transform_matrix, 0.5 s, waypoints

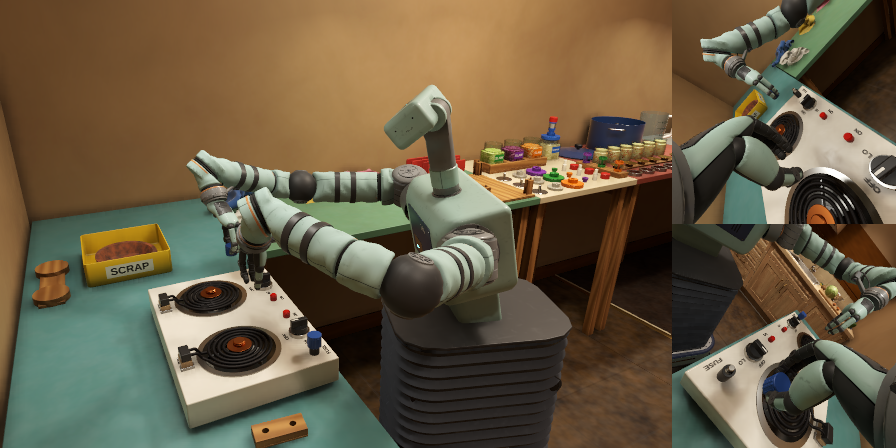R 589 -58 150, 0 0 -100, -45 89 0, 20, tips 13 22 104, 20 54 105, 5 56 105. L 527 181 183, 0 0 -100, -38 93 0, 22, tips 13 -22 104, 17 -57 106, 3 -57 106. Base. Camera 479 1085 663, -12 -92 -37, -99 12 1
right matrix: -0.891 -0.453 -0.002 0.589 -0.453 0.891 0.003 -0.058 0.000 0.003 -1.000 0.150; gripper: 0.020; thumb: 0.013 0.022 0.104; index: 0.020 0.054 0.105; middle: 0.005 0.056 0.105
left matrix: -0.925 -0.379 -0.001 0.527 -0.379 0.925 0.003 0.181 0.000 0.003 -1.000 0.183; gripper: 0.022; thumb: 0.013 -0.022 0.104; index: 0.017 -0.057 0.106; middle: 0.003 -0.057 0.106
base: 0.000 0.000 0.000

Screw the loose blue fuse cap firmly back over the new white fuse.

right matrix: -0.891 -0.453 0.004 0.587 -0.453 0.891 0.000 -0.059 -0.003 -0.002 -1.000 0.151; gripper: 0.005; thumb: 0.014 0.039 0.099; index: 0.019 0.047 0.103; middle: 0.005 0.047 0.102
left matrix: -0.925 -0.379 0.001 0.525 -0.379 0.925 0.004 0.181 -0.002 0.003 -1.000 0.184; gripper: 0.023; index: 0.017 -0.057 0.105; middle: 0.003 -0.057 0.105
base: -0.042 -0.019 -0.002
